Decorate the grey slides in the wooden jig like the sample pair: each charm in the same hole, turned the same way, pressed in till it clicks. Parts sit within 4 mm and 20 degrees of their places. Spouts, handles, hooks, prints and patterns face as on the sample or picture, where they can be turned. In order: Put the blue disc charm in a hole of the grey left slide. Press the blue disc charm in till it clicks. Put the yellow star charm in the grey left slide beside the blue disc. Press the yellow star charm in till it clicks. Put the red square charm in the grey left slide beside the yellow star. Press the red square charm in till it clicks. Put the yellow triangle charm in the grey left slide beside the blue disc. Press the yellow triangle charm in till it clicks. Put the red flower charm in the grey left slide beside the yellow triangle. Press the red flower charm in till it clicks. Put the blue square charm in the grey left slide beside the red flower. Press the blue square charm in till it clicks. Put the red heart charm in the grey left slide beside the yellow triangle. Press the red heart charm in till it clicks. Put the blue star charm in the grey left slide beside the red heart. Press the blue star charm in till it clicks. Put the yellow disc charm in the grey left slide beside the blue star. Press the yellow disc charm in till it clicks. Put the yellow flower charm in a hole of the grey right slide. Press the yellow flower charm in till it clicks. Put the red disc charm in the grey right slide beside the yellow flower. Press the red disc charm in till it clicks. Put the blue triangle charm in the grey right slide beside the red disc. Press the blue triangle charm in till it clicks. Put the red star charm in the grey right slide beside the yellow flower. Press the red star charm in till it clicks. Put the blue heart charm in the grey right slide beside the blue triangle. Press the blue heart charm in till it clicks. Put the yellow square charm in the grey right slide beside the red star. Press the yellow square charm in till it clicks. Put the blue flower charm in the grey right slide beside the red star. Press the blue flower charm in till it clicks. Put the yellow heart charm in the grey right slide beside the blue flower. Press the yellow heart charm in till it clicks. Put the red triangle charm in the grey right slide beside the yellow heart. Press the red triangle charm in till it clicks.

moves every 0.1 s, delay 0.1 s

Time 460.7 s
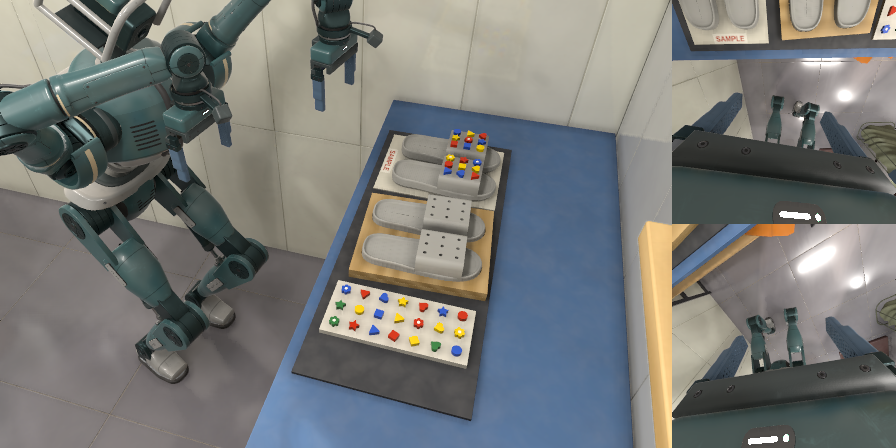C545 R434673464501600500449501414110e365632436 L493673520501600499449500414110e462632587

hold
R500497500 L500497500
R500491500e500491500 L500491500e500491500
R500483500e500482500 L500483500e500482500
R500476500e500477500 L500476500e500477500
R500474500e500477501 L500474500e499477499
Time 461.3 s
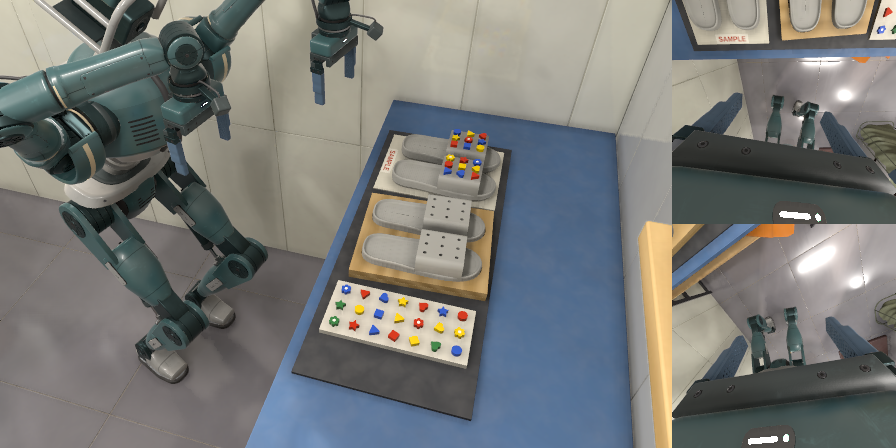C545 R434666464501600500449501414110e365626437 L493666520501600499450500414110e462626587

R500475500e500478501 L500475500e499478499
R500478500e500479500 L500478500e500479500
R500479500e500479500 L500479500e500479500
R500481500e500479500 L500481500e501480500
R500485500e500480499 L500485500e501480502
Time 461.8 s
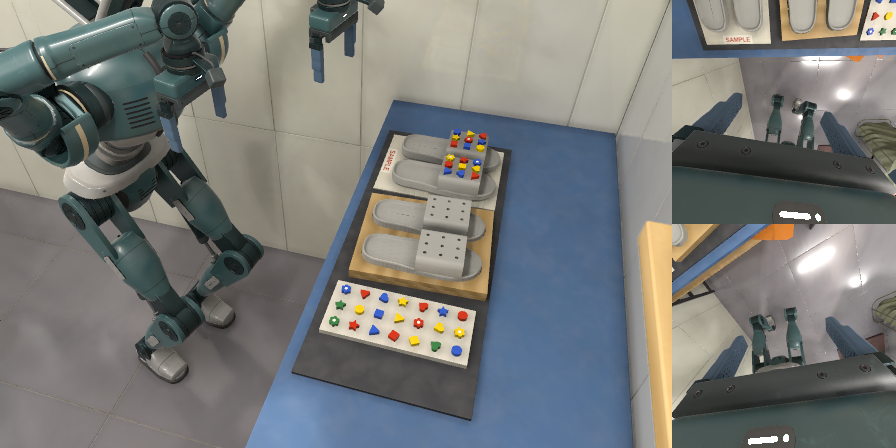C545 R434654464501600500449501414110e365615437 L493654520501600499450500414110e462614586

Re500488498 Le501487502
R500499500
hold
hold
hold
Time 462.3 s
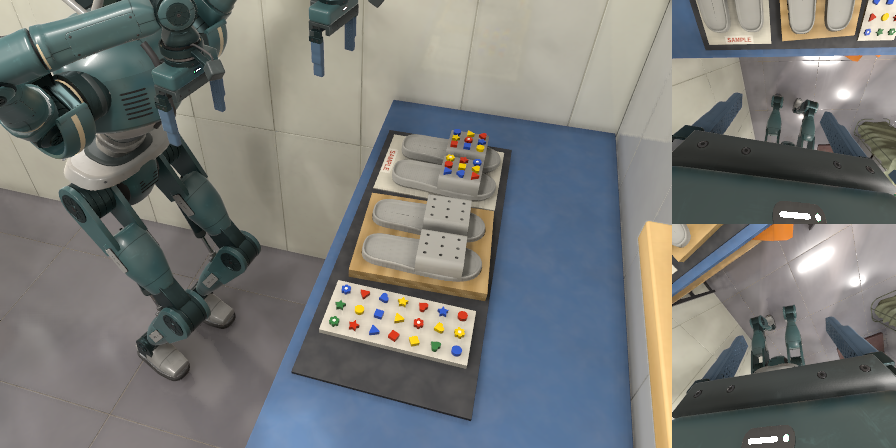C545 R434653464501600500449501414110e365612436 L493652520501600499450500414110e462611587

B500500501
B504499507
B511496518
B519493532
B526491545
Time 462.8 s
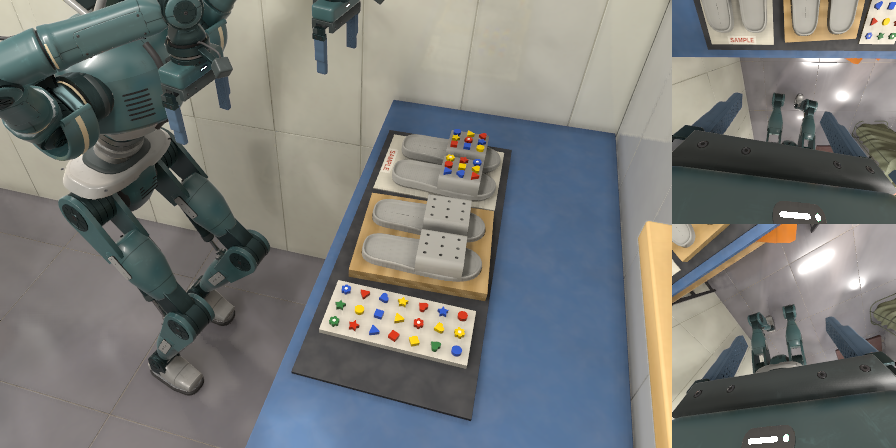C545 R440652464501600500453501412110e373612433 L497652523501600499454500411110e463611588

B532490556
B537489565
B541488572
B544487576
B545486577
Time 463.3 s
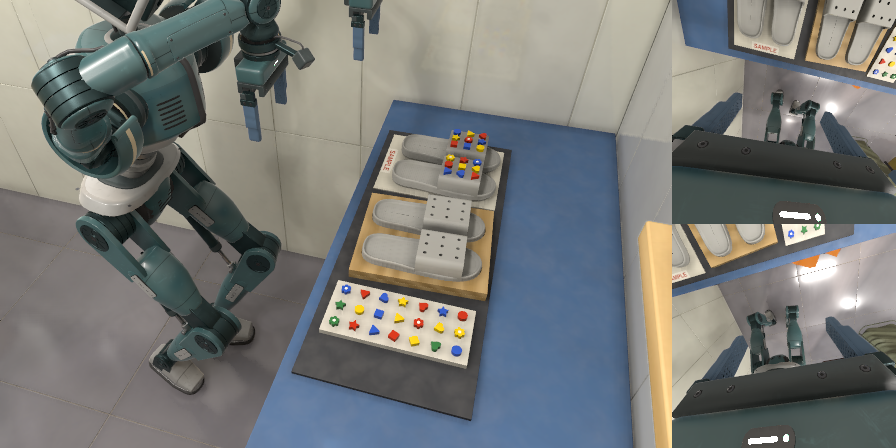C545 R473653469501600501476501403110e415612423 L514652540501600500476500403110e464611595

B544486576
B542487574
B539489568
B534490560
B528491549
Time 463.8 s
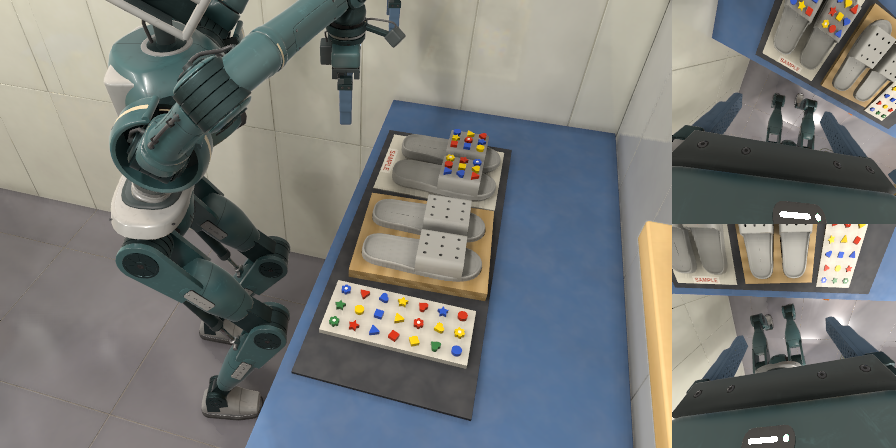C545 R505653483500600501501501400110e460612424 L527652562501600500502500400110e465611603

B521493537
B514495524
B506498511
hold
hold
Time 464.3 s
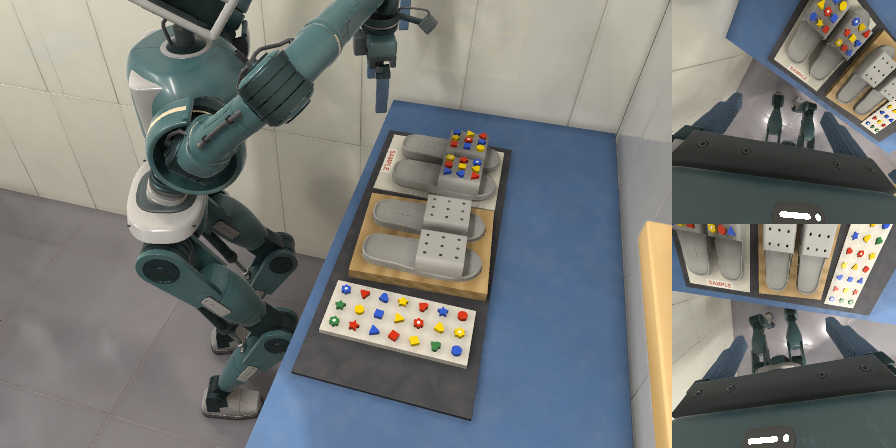C545 R514653489500600501509501400110e474612427 L529652570501600500510500401110e464611605

hold
hold
R503504493500500500495
R506508485500501500500
R511517475500507500495
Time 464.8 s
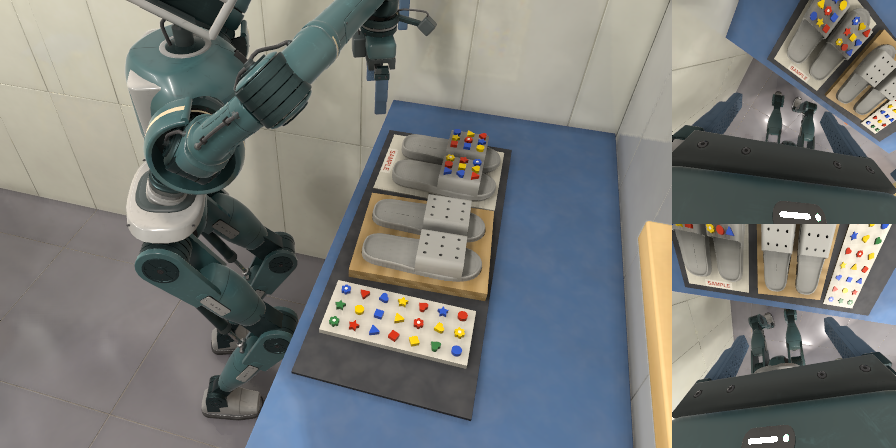C545 R514654487501600501509501400105e474613424 L529652569501600500510500400110e464611605

R515526468500515500500
R516533463500521500495e495515476
R517534461500524500500e494515477
R517534460500526500495e494516478
R517535460500526500500e498523478
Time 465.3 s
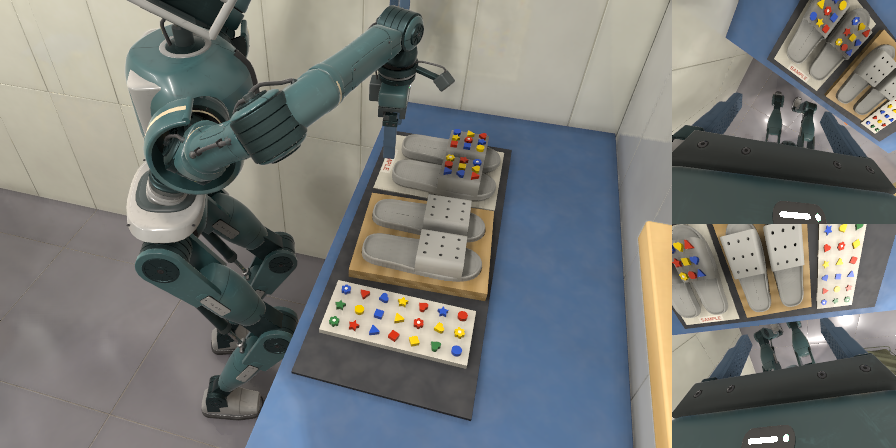C545 R523670468501600501472501404092e472621412 L529652569501600500510500400110e464611605

R518536461500526500495e500527478
R518536461500526500500e501530480
R518535461500526500495e500530481
R517535461500525500500e501532483
R517535462499525500495e499526486
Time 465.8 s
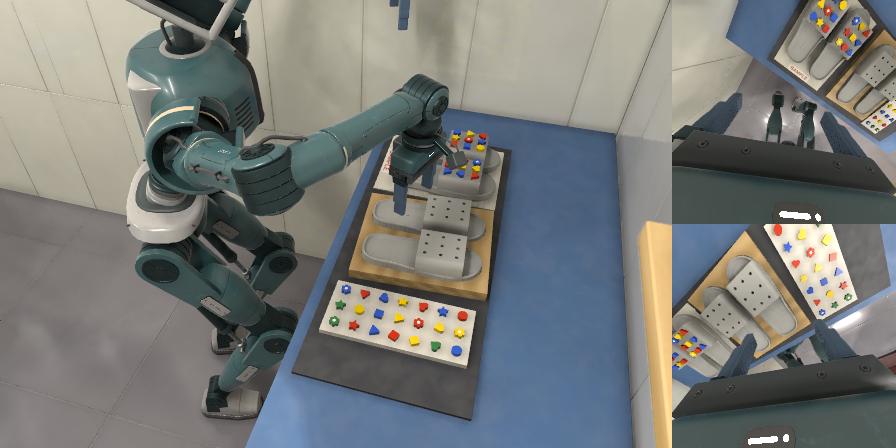C545 R533689447500600501431501427082e472637402 L529652569501600500510500400110e464611605

R517536461499526500500e500525489
R518536462499526500495e500523491
R518537462500526500500
R517537461500526500495
R517536462500525499500
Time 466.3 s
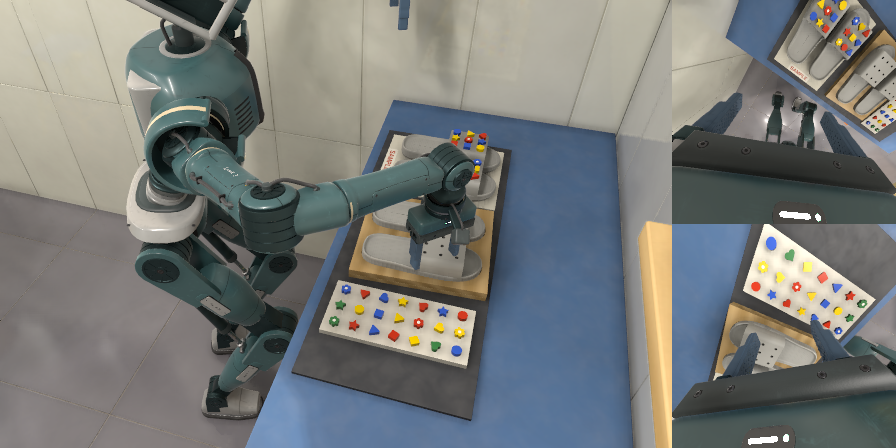C545 R542709426499600501405500468067e473648398 L529652569501600500510500400110e464611605

R517536462499525499495e506519499
R517536463499525500500
R516534466500524500495
R514529472500521499500
R509522481499515499495
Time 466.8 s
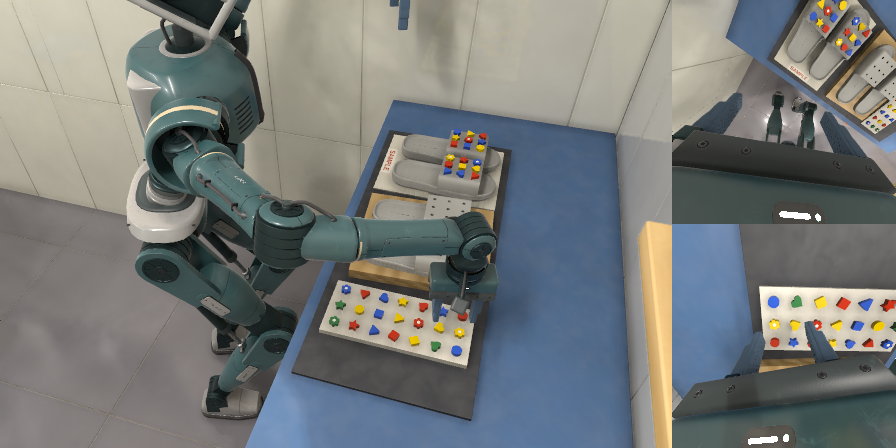C545 R550727408500600500401500511057e477656399 L529652569501600500510500400110e464611605

R505515489500510500500
R503508496500505500495
R501503499
R500500500500499499495
hold
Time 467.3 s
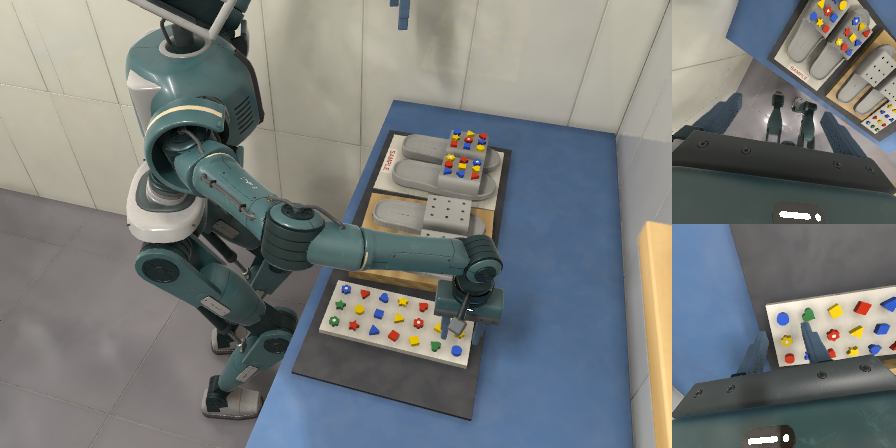C545 R551731405500600500402500520042e479658400 L529652569501600500510500400110e464611605

R500499500500500500495
hold
R500500501500500500495
hold
R500500500500500500495
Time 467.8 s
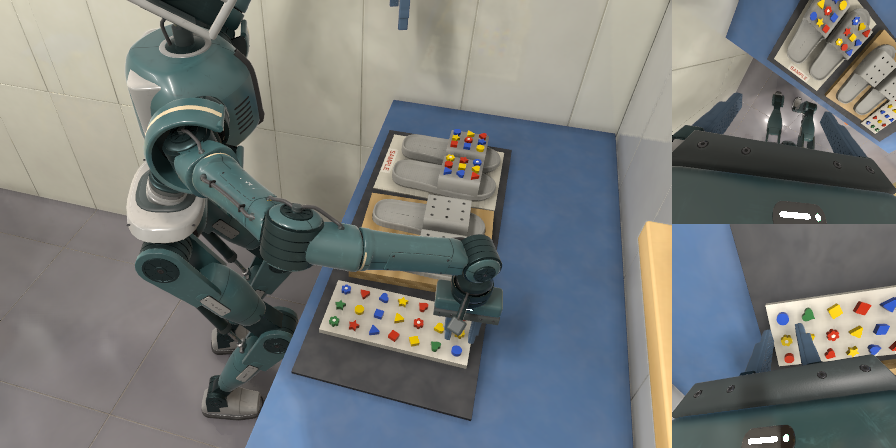C545 R551731405500600500402500520032e479658400 L529652569501600500510500400110e464611605

hold
hold
R499506497500501500500
R499513494499502500500
R499516494
R500514498500501500497
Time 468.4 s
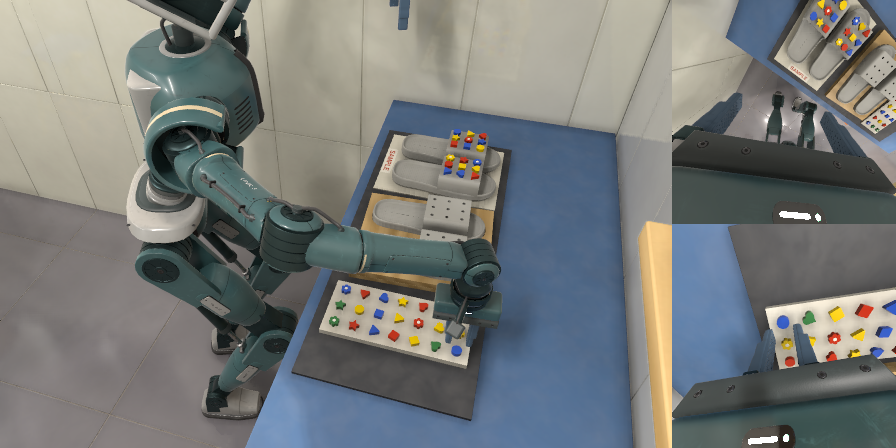C545 R551735403500600500402500522027e479660400 L529652569501600500510500400110e464611605

R500511500
R500510500
R500507500
hold
hold
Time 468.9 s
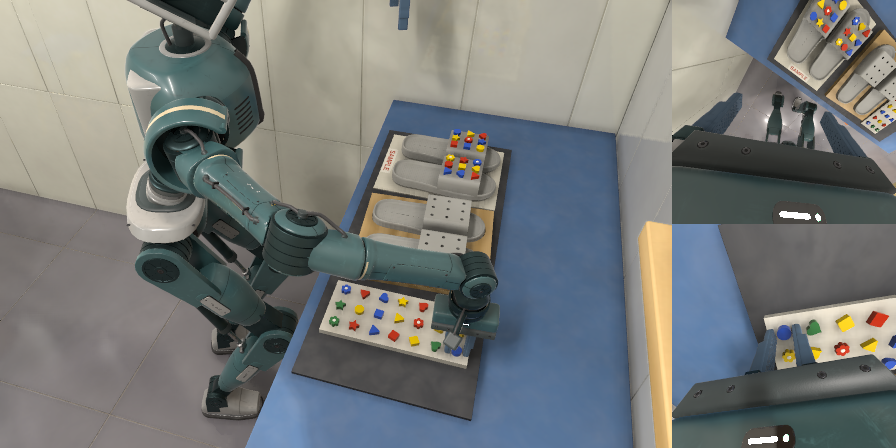C545 R551740403500600500403500522024e480662401 L529652569501600500510500400110e464611605

R500500500500500500495
hold
R500500500500500500495
hold
R500499500500500500495
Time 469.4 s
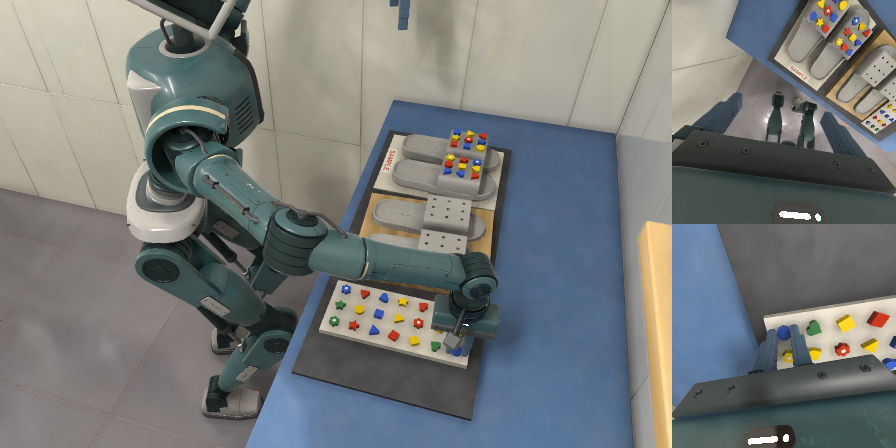C545 R551740403500600500403500522018e480662401 L529652569501600500510500400110e464611605

R500493500
R500484501
R500473508
R500467518
R500468532e501483503
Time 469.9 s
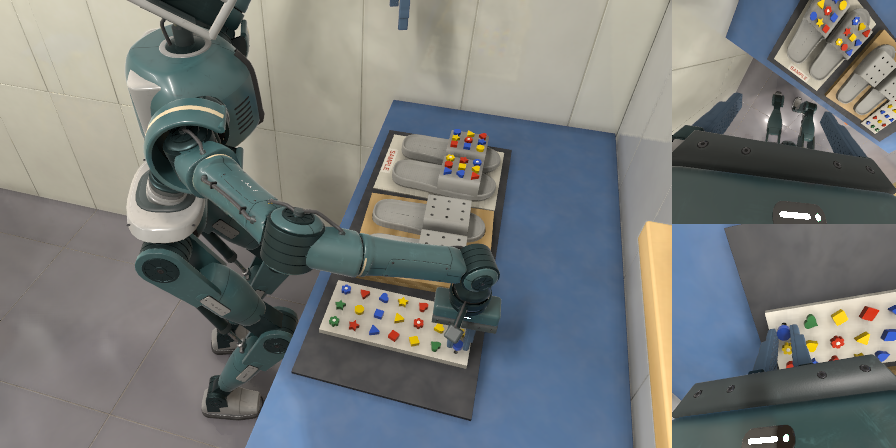C545 R551733404500600500403500522018e479659400 L529652569501600500510500400110e464611605

R499474542e504483506
R499480548
R499485549
R500488550
R499490552
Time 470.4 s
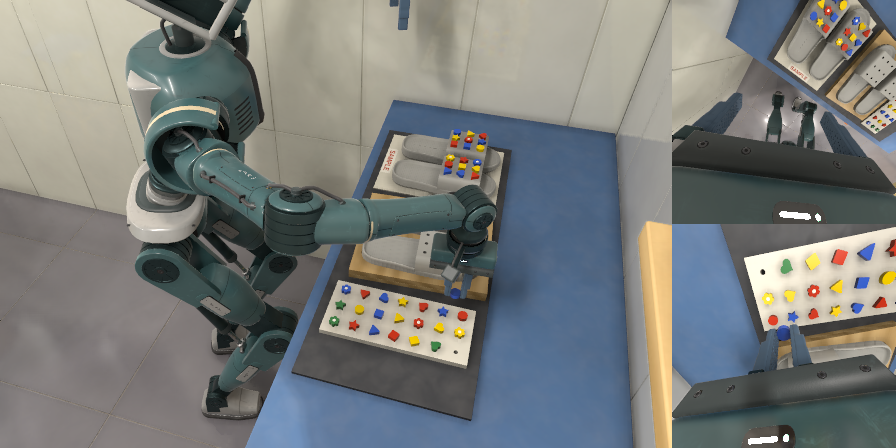C545 R551720428500600500403500522018e482651404 L529652569501600500510500400110e464611605

R499492552500501501500
R500494551e517489522
R500495551
R500495551
R499497552
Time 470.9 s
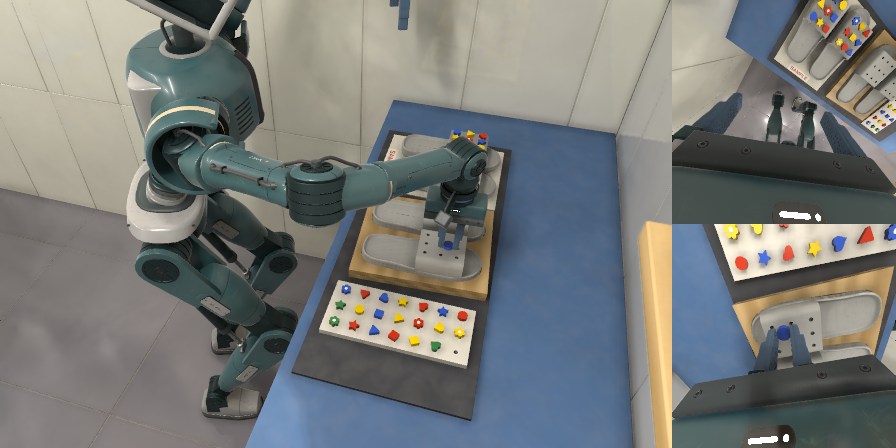C545 R551716456499600500403500523018e491647416 L529652569501600500510500400110e464611605

R499498552
R499499552
R500500552500501499500
R500502547e515498533
R500503542e512498531
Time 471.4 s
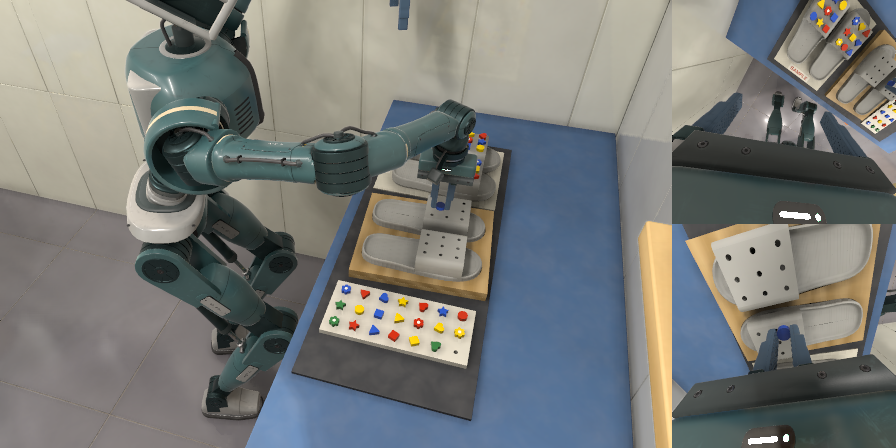C545 R550715483500600499403500524018e500646432 L529652569501600500510500400110e464611605

R500504530
R500505519
R500503508
hold
hold
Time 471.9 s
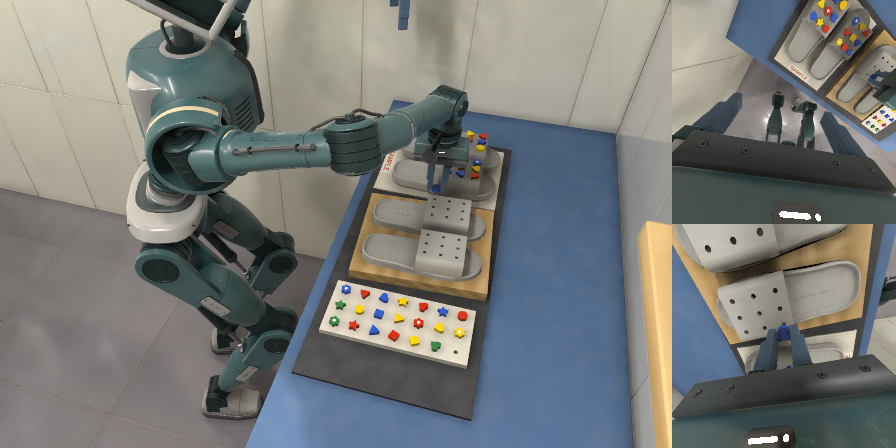C545 R550717495500600500403500524018e502646439 L529652569501600500510500400110e464611605

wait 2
R501505501
R501510501
R501512501
R501511500
R500510500
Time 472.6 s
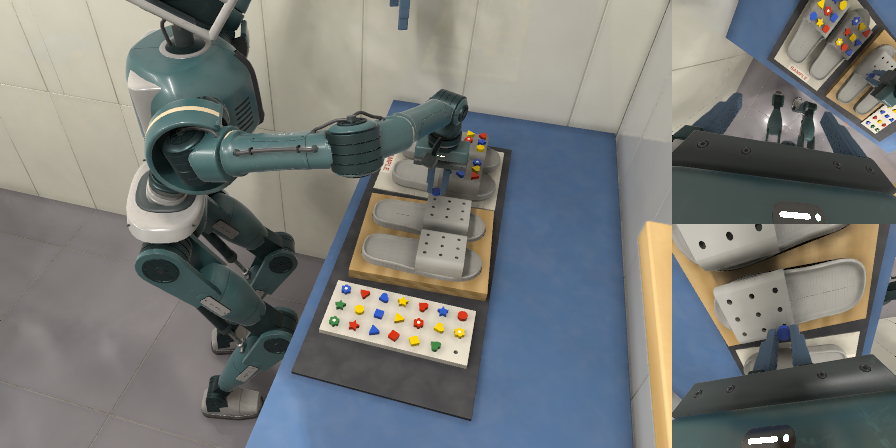C545 R551721495500600500403500524018e503648440 L529652569501600500510500400110e464611605

R500509500
R500507500
R500505500
R500503500
hold
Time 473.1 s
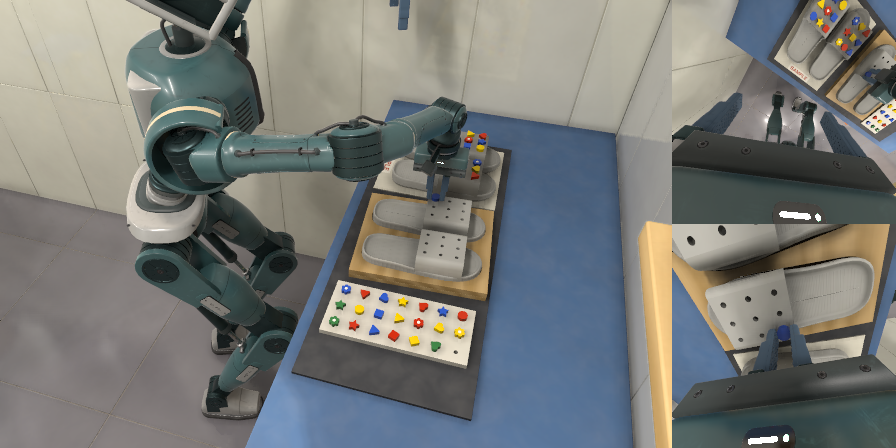C545 R551724495500600500403500524018e503650440 L529652569501600500510500400110e464611605

hold
R499502500500500501510
R499502500500500501504
hold
hold
R500498500
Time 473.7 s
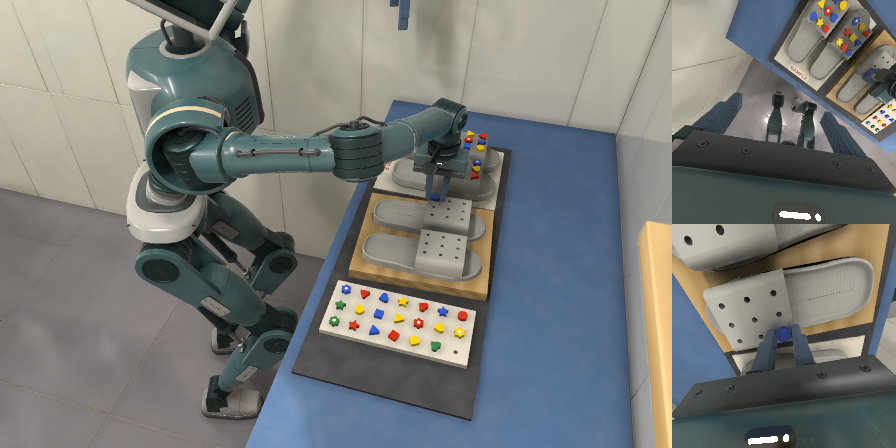C545 R550725495499600500403500524022e503650440 L529652569501600500510500400110e464611605

R501494500
R501493500
R500495500
R500497500
hold
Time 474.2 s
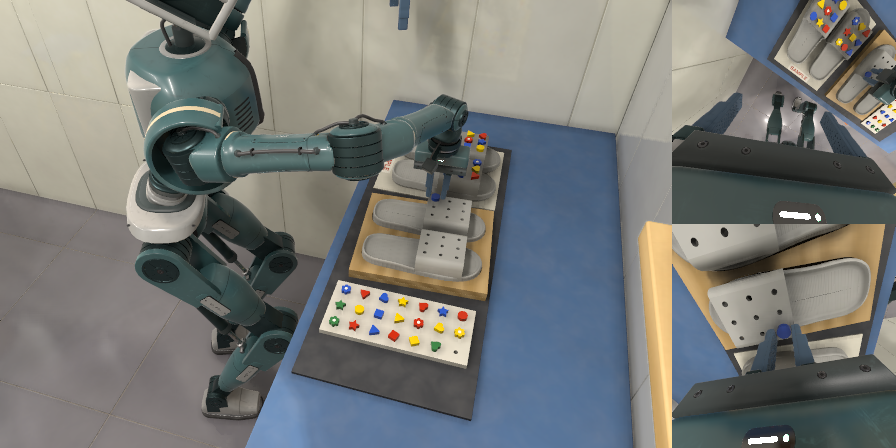C545 R550723495499600500403500524022e503649440 L529652569501600500510500400110e464611605

hold
R500500500500500500478
hold
hold
hold
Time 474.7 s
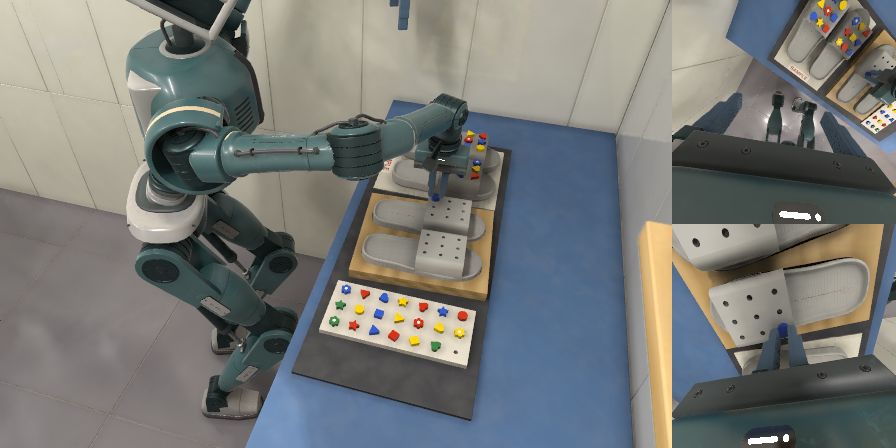C545 R550722495499600500403500524003e503649440 L529652569501600500510500400110e464611605

R500501500
R500504500
R500507500
R500509500
R500512500
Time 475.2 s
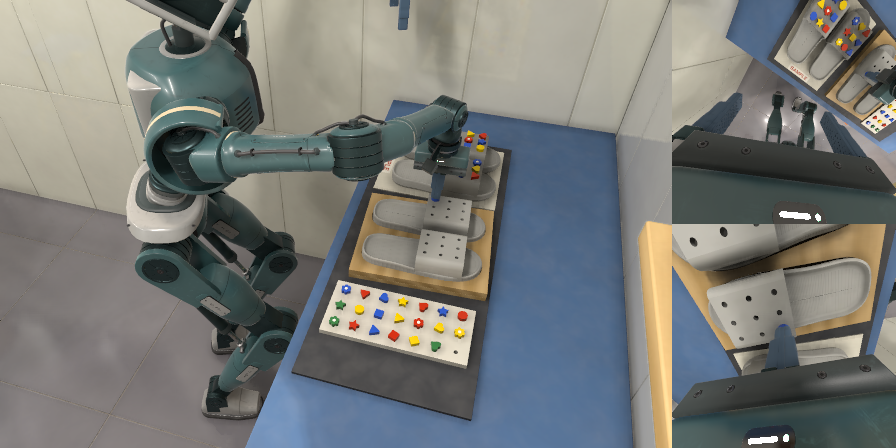C545 R550723495500600500403500524000e503650440 L529652569501600500510500400110e464611605

R499516500
R499520500
R499522499
R499525499
hold
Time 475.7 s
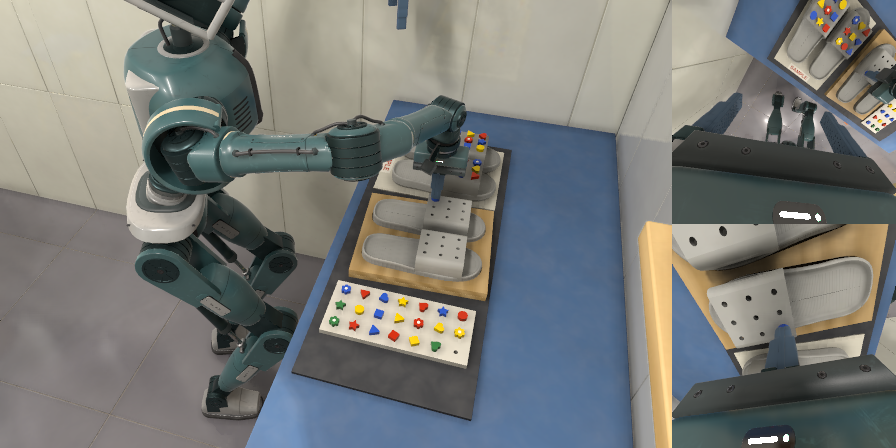C545 R551723495501600500403501524000e503650440 L528652569501600500510500400110e464611605

hold
hold
R500514500
R499504498
R496492489
R492481476500500500525e489485477
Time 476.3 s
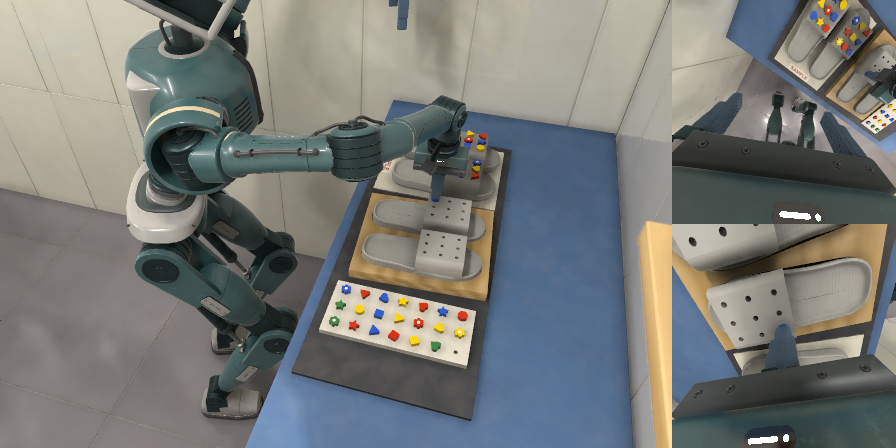C545 R550723495499600500403500524000e503649438 L529653570501600500510500400110e464611605

R487478463500498499500e482483465
R483485454500495500500e477488457
R482493449500493501500
R482496448500492501500
R481500448500492500500
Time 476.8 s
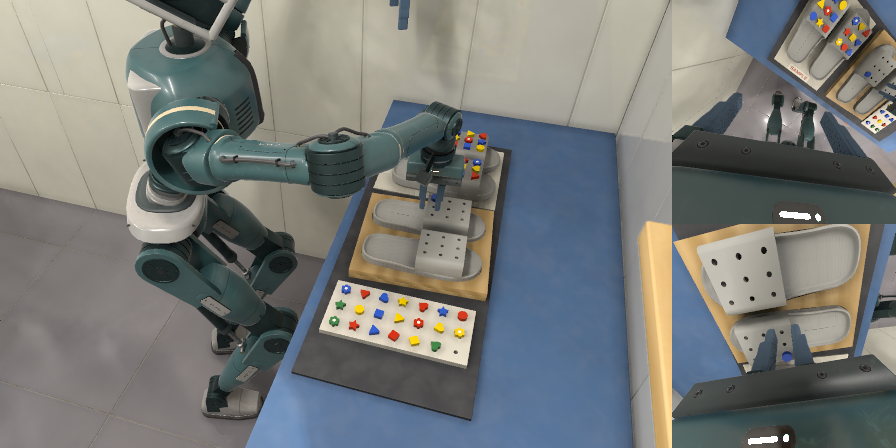C545 R543716473500600500401500517025e491645417 L529652569501600500510500400110e464611605

R482502449500492500500
R482506449500492501500
R482510450500492501500
R483517452500492500500e469514472
R484524456500492500500
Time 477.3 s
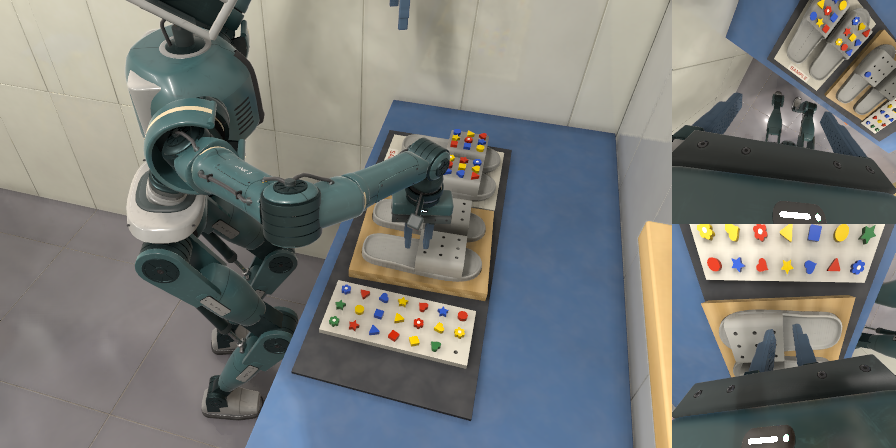C545 R533719445500600500400500502025e474651398 L529652569501600500510500400110e464611605

R488530467500492500500
R492534478500493500500e487520489
R496528488500495500500
R498520495
R500510499499499500500
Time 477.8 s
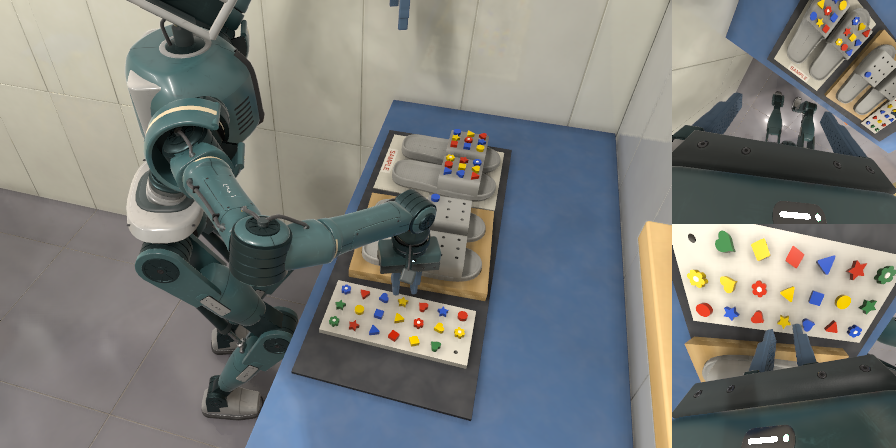C545 R528733432500600500401500490025e468659393 L529652569501600500510500400110e464611605

hold
hold
hold
R500504501
R500509501500501500500
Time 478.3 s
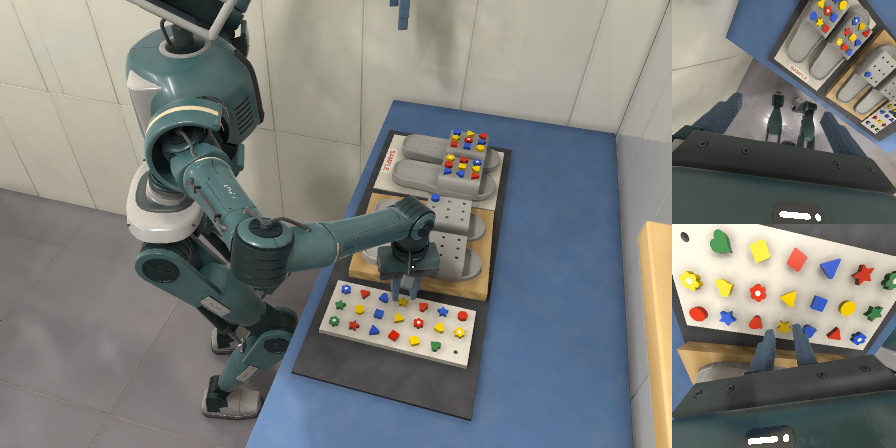C545 R528736432500600500401500489025e468659393 L529652569501600500510500400110e464611605

R500511500
R501508500
R500505500
R500503500
hold
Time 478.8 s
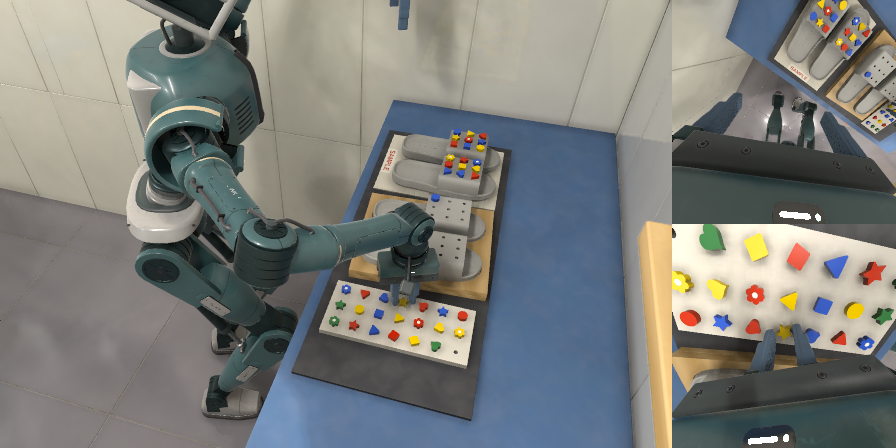C545 R529739432500600499400500490025e469660394 L529652569501600500510500400110e464611605

hold
R500500500501500500495
hold
R500500500500500500495
hold
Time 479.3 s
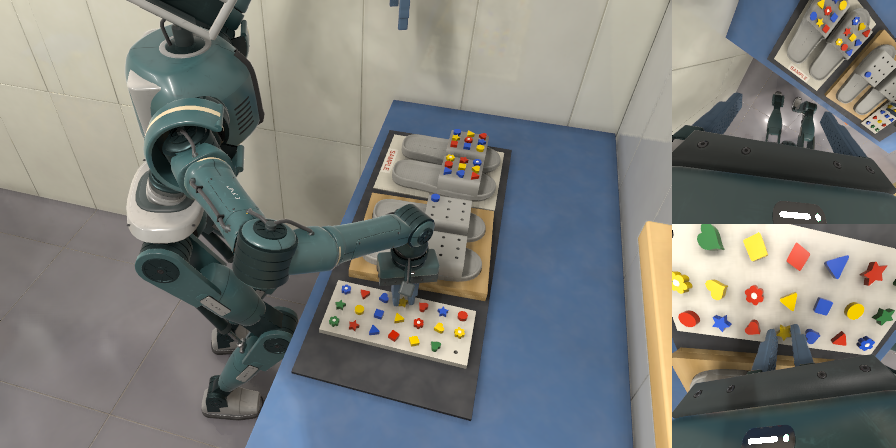C545 R528740432500600500400500490020e469660393 L529652569501600500510500400110e464611605

R500499500
R500492500500500500505
R501483500500501500500
R502471504500502500500
R503463509500504500500
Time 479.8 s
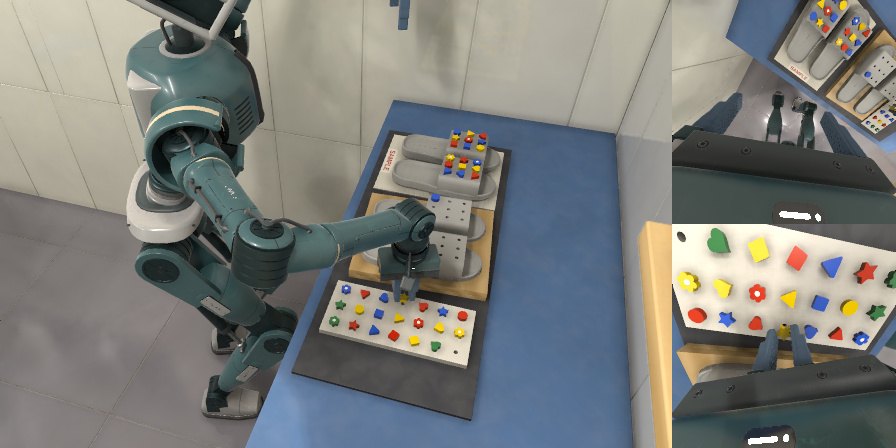C545 R529733433500600500400500492019e468659393 L529652569501600500510500400110e464611605

R507460518500505500500e508484507
R510464526500506500500
R513471534499507501500
R515479539500507500500
R516487542500507500500
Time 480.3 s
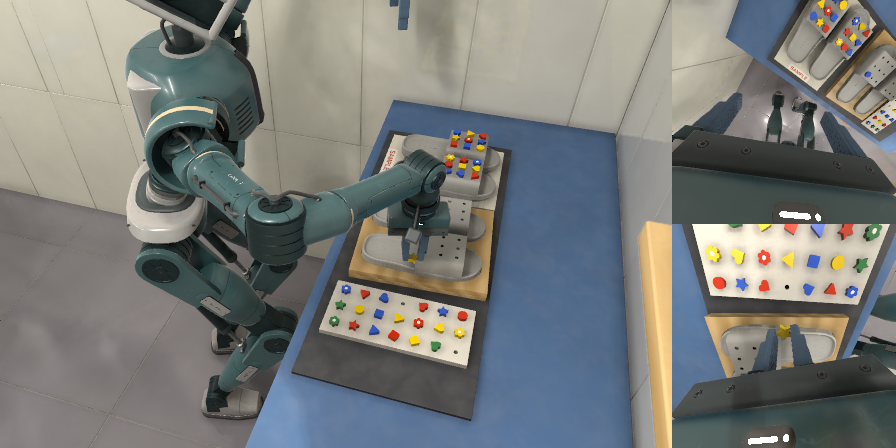C545 R534716447500600500400500503019e477651400 L529652569501600500510500400110e464611605

R516492544500507500500
R517496545500506500500e529490532
R517498546500506500500e528491535
R517502544500507500500e526494536
R517505544500507499500
